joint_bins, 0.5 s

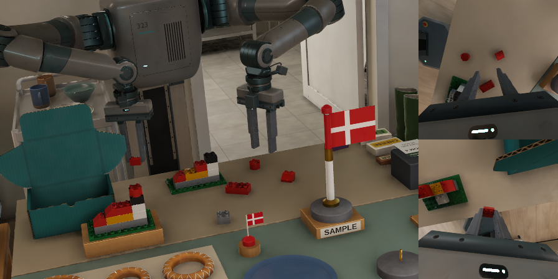R joints 107 44 -121 138 -97 69 -59, 418 -208 79, 1 0 -100, -48 -88 0, 30. L joints 97 27 -103 96 -85 79 3, 622 106 106, 0 0 -100, 91 41 -1, 50. Torso joints 671. Base. Camera 2251 -619 832, -88 31 -36, 37 92 -10

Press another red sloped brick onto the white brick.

132 82 148 83 162 129 74 41 114 134 121 111 119 117 152 100 128 128 128 128
